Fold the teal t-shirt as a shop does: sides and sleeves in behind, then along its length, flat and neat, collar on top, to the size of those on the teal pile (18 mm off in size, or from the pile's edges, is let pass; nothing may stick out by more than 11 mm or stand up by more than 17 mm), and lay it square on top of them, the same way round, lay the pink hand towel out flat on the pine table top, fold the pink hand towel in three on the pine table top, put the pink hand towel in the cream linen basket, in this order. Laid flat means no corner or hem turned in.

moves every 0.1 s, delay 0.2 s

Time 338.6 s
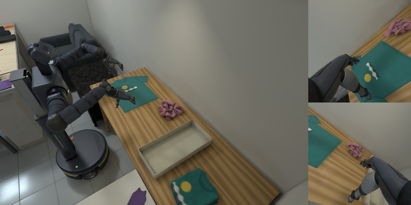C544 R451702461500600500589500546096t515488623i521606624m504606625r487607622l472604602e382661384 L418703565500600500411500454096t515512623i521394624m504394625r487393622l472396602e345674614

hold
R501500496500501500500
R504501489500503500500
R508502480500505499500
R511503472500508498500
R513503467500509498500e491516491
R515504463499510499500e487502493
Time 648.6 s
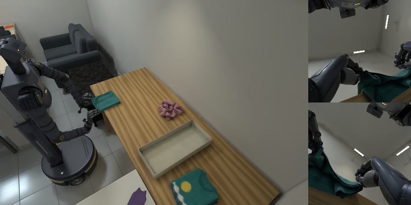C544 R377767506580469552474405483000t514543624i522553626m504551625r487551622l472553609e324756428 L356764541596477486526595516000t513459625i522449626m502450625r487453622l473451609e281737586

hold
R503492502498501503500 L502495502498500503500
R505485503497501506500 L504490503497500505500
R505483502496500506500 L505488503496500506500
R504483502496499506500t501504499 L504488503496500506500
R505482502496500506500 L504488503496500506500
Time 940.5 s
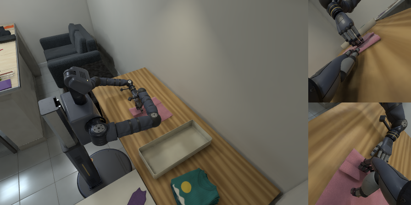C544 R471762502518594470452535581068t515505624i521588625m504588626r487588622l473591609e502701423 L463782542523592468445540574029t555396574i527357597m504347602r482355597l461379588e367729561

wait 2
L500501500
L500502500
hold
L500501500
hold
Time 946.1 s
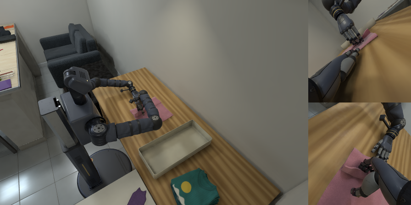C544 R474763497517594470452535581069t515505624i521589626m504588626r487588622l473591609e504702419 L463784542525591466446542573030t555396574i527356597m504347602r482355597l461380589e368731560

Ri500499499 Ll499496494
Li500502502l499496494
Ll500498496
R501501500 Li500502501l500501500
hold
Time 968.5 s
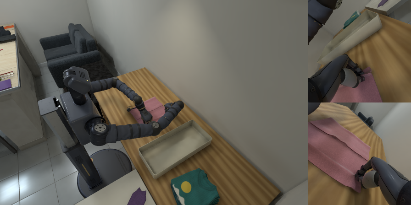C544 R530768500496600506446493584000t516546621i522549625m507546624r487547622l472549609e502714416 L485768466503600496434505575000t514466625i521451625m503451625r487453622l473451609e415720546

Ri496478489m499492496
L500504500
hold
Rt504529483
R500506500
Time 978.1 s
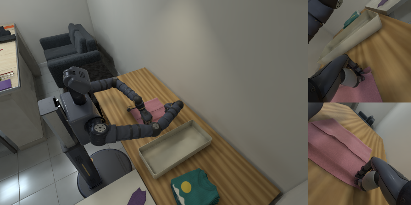C544 R530768499497600505446494584001t514532625i521548625m504548625r488547622l472549609e503715415 L485768466503600496434505575000t515465625i522451625m505451625r487453622l473451609e415720546

hold
Rt506543479
hold
hold
R500507501
hold
R500506500
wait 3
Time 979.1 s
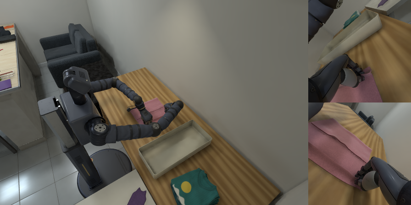C544 R530768499497600505446494584001t514532625i521548625m503548625r488547622l472549609e503715415 L485768466503600496434505575000t515465625i522451625m505451625r487453622l473451609e415720546

hold
R501504501 L501502500
R501500501 L501498500
R500496501 L501494500
R500491501i497478488 L500489500
R500486501499500500500 L499486500
R499485501 L499485501
R498486503499500499500 L498485503500501499500
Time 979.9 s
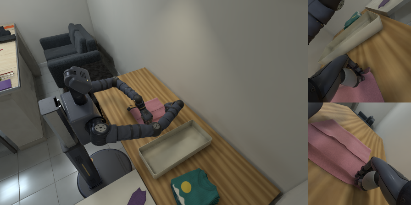C544 R530766499497600505446494584001t514533625i521548625m503548626r488547622l472549609e503714415 L486765466503600496434505575000t515465625i522451625m505451625r487453622l473451609e416718546

R498486504498501499500 L497486505499501499500
R496486506498501499500 L496487506499500499500
R494487508498501498500 L495488508498500499500
R494489509497501498500 L494489509498501499500
R494490510497501499500 L493490510499501499500
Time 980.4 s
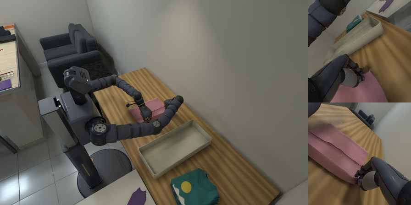C544 R529758501498600502447497584000t514533625i522549625m503548626r488547622l472549609e503709416 L485757468504600495435507576000t515465625i522451625m505451625r487453622l473451609e414715548

R493491511498501499500 L493491511499500499500
R493492511498500498500 L493492512498500499500
R492493512497500498500 L492494512498501499500
R492495512497501499500 L491496513498501498500
R492497512497501498500 L491497513498500498500
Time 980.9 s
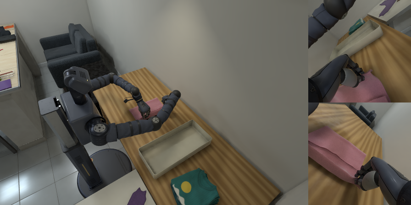C544 R526752506501600497448503585000t514533625i522549625m503548626r488547622l472549609e502706421 L481752474507599492436511576000t515465625i522450625m505451625r487453622l473451609e408714553

R492499513497501498500 L491499513498500498500
R491499513497501498500 L491500513497501498500
R492500513497501498500e494491514 L491500513497501498500
R492500513497501498500e493493515 L491500513497500498500
R492500513497501498500e492495517 L491500513497500498500
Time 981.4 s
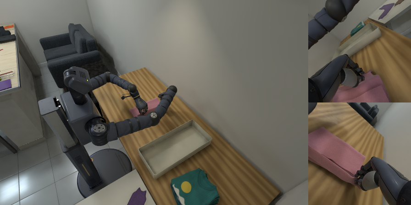C544 R521751513504599491450510586000t514533625i522548625m503548626r488547622l472549609e499703428 L476750481510599487437516576000t515464625i522450625m505451625r487453622l473451609e398715558

R491502512497500498500e491498516 L492502513498500499500e482500507
R492504512497500498500e490499516 L492505512498500499500e482500506
R492507512497501498500 L492507512498501498500
R493508511497501498500 L492509512498501498500
R493509511498500498500 L493509511497500498500
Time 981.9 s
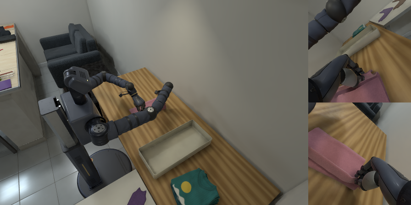C544 R517752520508599485451517585000t514533625i522548625m503548626r488547622l472549609e495700437 L472751488514597483438522575000t515464625i522450625m504451626r487453622l473451609e388716562

R494510510498500498500 L494510510
R494511508497501499500 L494512508498500499500
R495512507497501499500 L494512508498501499500
R495512507 L495512507498500498500
R496511506499500499500 L496511506
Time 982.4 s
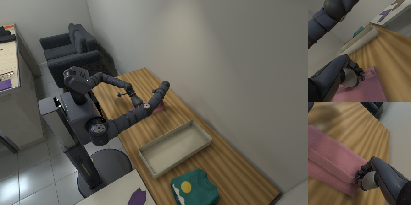C544 R513757525510597480453523585000t514533625i522548625m503548626r488547622l472549609e488701446 L468757494517596478439528575000t515464625i522450626m504451626r487453622l473451609e378719563

R497508504 L497508504499500499500
R498505503499500499500 L498506502
R500503501 L499503501
hold
hold
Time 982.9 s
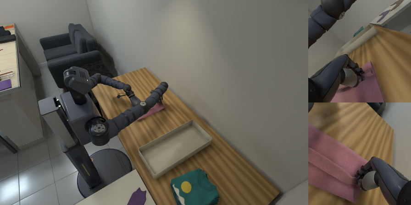C544 R511762528512597477453526585000t514533625i522548625m503548626r488547622l472549609e481703452 L466762496519595476440531574000t515464625i522450626m504451626r487453622l473451609e374722563

hold
R499500501501500500500 L500500501
R498500502 L499500502
R498500503502500501500 L498500502
R497500504503500502500 L497500503
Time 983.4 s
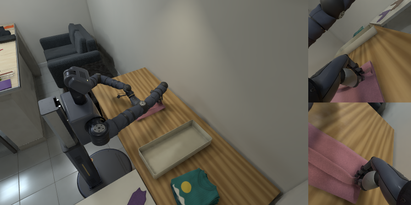C544 R511762528512597478454525585000t514533625i522548625m503548626r488547622l472549609e481703452 L466762497519595476440531574000t515464625i522450626m504451626r487453622l473451609e373722563

R497500505503501502500 L497500504
R496500505503501502500 L497500504
R496500505503500502500 L497500504
R497500504503500502500 L497500504
R497499504503501501500 L497500504
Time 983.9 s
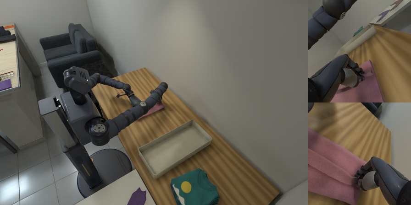C544 R509763531509598482454520586000t514533625i522548625m503548626r488547622l472549609e482704452 L464762499519595476440531574000t515464625i522450626m504451626r487453622l473451609e371722563

R498499503
hold
hold
R500500500
hold
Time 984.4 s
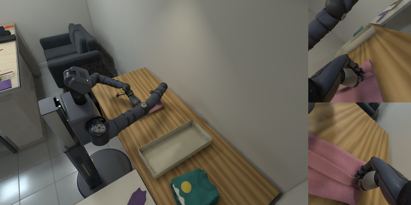C544 R508762533507599486454516587000t514533625i522548625m503548626r488547622l472549609e483705451 L463762500519595476440531574000t515464625i522450626m504451626r487453622l473451609e370722564

L500500500
R501503499 L500502500
R501505498 L500504500
L500503499
hold
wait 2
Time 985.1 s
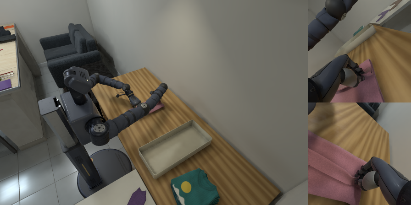C544 R508764532507599486454516587000t514533625i522549625m503548626r488547622l472549609e483706450 L463763500519595476440531574000t515464625i522450625m504451626r487453622l473451609e370722563

Rt506538482i497482491m502492495r500503500l500503500
Rt503519493i499501500m501506499r499511501l498511501
Rt501494499i500517501m500520500r499521501l499523501
Rt501484500i500525500m501524501r500523500l500524500
Rt501478500i499524498m501519499r501515499
Rt500486501i499515499m501512500r501510499l501509499
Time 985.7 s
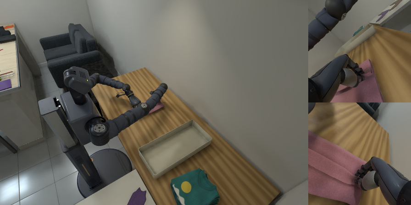C544 R508764532507599486454516587004t515536623i521555626m503556625r487558623l470560610e483706450 L463763500519595476440531574000t515464625i522450625m504451626r487453622l473451609e370722563

Rt500496500i500505500m500505500r500506500l501504499
Rr500504500
Ri500499500
Ri500499500
hold
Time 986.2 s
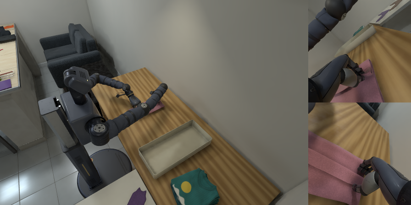C544 R508764532507599486454516587045t515517624i521577625m504576626r488576622l472578609e483706450 L463763500519595476440531574000t515464625i522450625m504451626r487453622l473451609e370722563

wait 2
R500499500
hold
R500498500
R500497500
R500496500
R500496499
R500496499
